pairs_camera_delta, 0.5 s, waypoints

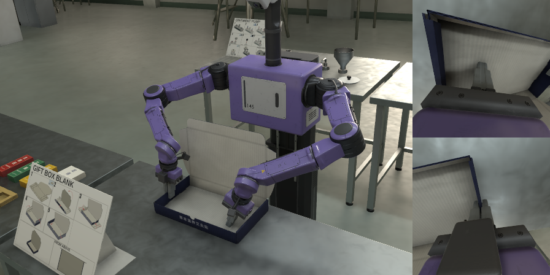R -142 218 1718, -1 87 49, -82 -28 50, 7. L 85 298 1563, -24 76 61, -79 -52 34, 0. Base. Camera 1776, -8 -89 -44

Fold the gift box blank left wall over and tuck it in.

R: position x=+0 y=+1 z=-2 rotation rx=-1.1 ry=+1.1 rz=-2.0 grip=-7 | L: position x=+1 y=+11 z=+6 rotation rx=+0.1 ry=+0.3 rz=-0.4 | base forward=+0 left=+0 turn_left=+0.0
